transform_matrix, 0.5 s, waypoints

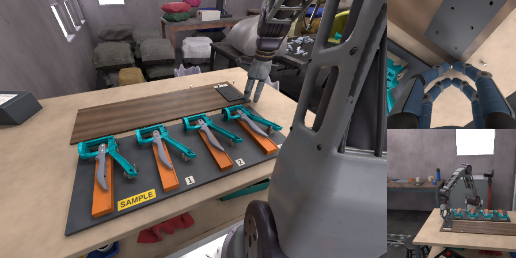R 749 -258 33, 1 -1 -100, 64 -77 1, 6, tips 18 -11 147, 18 11 147, -18 7 146, -18 -7 146. Base. Head -22 42. Camera 327 159 359, 69 -27 -68, -37 -93 0
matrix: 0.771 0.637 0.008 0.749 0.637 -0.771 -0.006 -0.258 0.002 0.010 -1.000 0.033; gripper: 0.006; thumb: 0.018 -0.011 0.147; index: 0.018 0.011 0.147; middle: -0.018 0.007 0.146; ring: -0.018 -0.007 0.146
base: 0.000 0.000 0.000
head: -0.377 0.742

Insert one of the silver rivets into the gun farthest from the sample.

matrix: 0.771 0.637 0.008 0.749 0.637 -0.771 -0.006 -0.258 0.002 0.010 -1.000 0.061; gripper: 0.000; thumb: 0.018 -0.009 0.146; index: 0.018 0.007 0.146
